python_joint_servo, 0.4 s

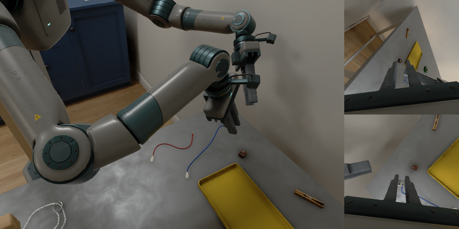R joints 56 43 -49 100 -124 84 68, 723 -274 83, 42 14 -89, -36 -88 -31, 19. L joints 64 -2 -47 52 -100 63 -146, 779 -193 121, 12 -80 -59, -4 -60 80, 26. Torso joints 679. Camera 549 -760 583, -2 72 -70, 100 6 4
right.servo_j([0.971, 0.750, -0.862, 1.737, -2.164, 1.462, 1.191])
right.gripper.move(0.019)
left.servo_j([1.120, -0.031, -0.829, 0.906, -1.741, 1.105, -2.548])
left.gripper.move(0.026)
torso.move(0.679)

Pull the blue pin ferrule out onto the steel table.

right.servo_j([0.916, 0.815, -0.763, 1.700, -2.004, 1.298, 1.040])
right.gripper.move(0.000)
left.servo_j([1.101, -0.054, -0.928, 1.101, -1.823, 1.175, -2.450])
